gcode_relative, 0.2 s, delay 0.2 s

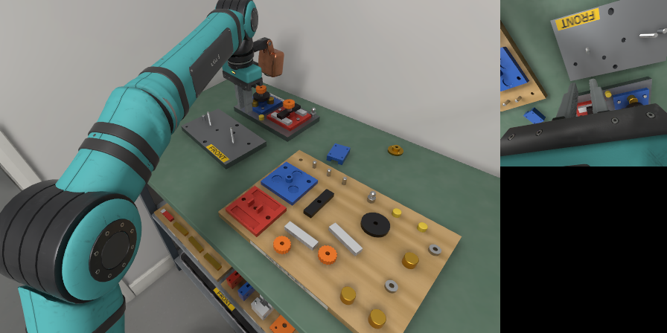R 728 478 134, 0 0 -100, -5 100 0, 22. Camera 359 -127 560, 38 63 -68, 81 -58 -8

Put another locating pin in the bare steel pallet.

G91 G1 X12.9 Y-45.3 Z-8.7
